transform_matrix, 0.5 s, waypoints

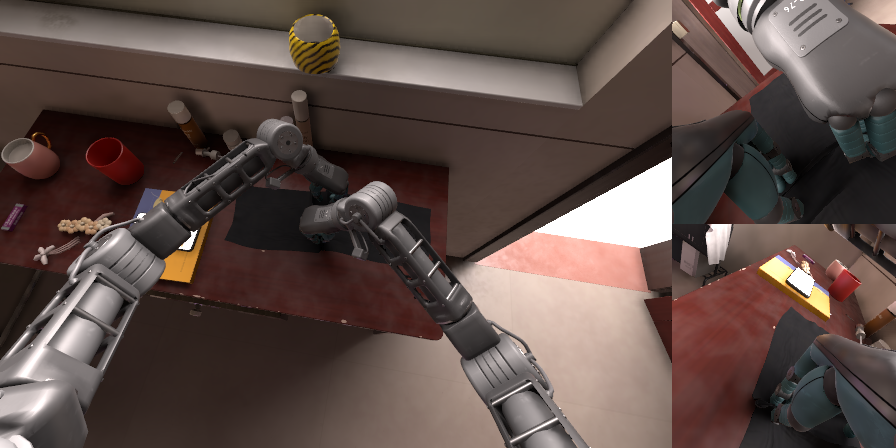R 432 86 776, 0 -2 -100, 4 100 -2, 0, tips 14 37 125, 22 51 126, 4 51 126, -12 47 122. L 539 77 775, 0 0 -100, 4 100 0, 15, tips 15 -18 124, 21 -49 125, 4 -48 125, -12 -47 121. Camera 216 9 1450, 36 6 -93, 17 -99 0
right matrix: -0.999 0.040 -0.001 0.432 0.040 0.999 -0.016 0.086 0.000 -0.016 -1.000 0.776; gripper: 0.000; thumb: 0.014 0.037 0.125; index: 0.022 0.051 0.126; middle: 0.004 0.051 0.126; ring: -0.012 0.047 0.122
left matrix: -0.999 0.042 -0.004 0.539 0.042 0.999 -0.003 0.077 0.004 -0.003 -1.000 0.775; gripper: 0.015; thumb: 0.015 -0.018 0.124; index: 0.021 -0.049 0.125; middle: 0.004 -0.048 0.125; ring: -0.012 -0.047 0.121

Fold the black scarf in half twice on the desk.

right matrix: -0.999 0.042 0.000 0.431 0.042 0.999 -0.014 0.086 -0.001 -0.014 -1.000 0.771; gripper: 0.001; thumb: 0.016 0.054 0.120; index: 0.021 0.041 0.122; middle: 0.004 0.046 0.124
left matrix: -0.999 0.034 -0.001 0.537 0.034 0.999 0.006 0.079 0.002 0.006 -1.000 0.771; gripper: 0.000; thumb: 0.016 -0.040 0.121; index: 0.020 -0.041 0.122; middle: 0.004 -0.043 0.123; ring: -0.012 -0.047 0.122
